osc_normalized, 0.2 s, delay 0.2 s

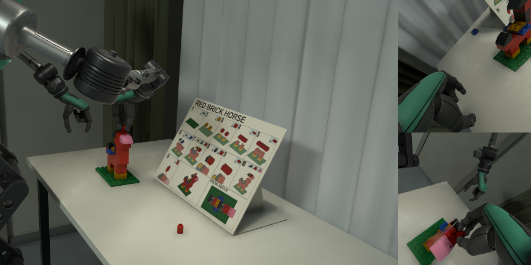R 429 4 184, 6 17 -98, -37 92 14, 7, tips 15 36 125, 24 58 125, 6 58 125, -10 43 56, -22 42 51. L 351 274 107, 0 0 -100, -98 19 0, 28, tips 15 -17 124, 15 -77 125, 7 -44 74, -10 -40 66, -21 -39 60. Camera -11 -1219 537, 48 83 -27, 87 -49 6

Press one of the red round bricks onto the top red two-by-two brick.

[0.004, 0.009, -0.007, -0.118, 0.044, 0.001, 1.00, 0.000, 0.000, 0.000, 0.000, 0.000, 0.000, 0.000, 0.000, 0.000, 0.000, 0.000, 0.000, 0.000, 0.000, 0.000, 0.000, 0.000, 0.000, 0.000, 0.000, 0.000, 0.42, 0.000, 0.000, 0.000, 0.000, 0.000, 0.000, 0.000, 0.000, 0.000, 0.000, 0.000, 0.000, 0.000, 0.000, 0.000]
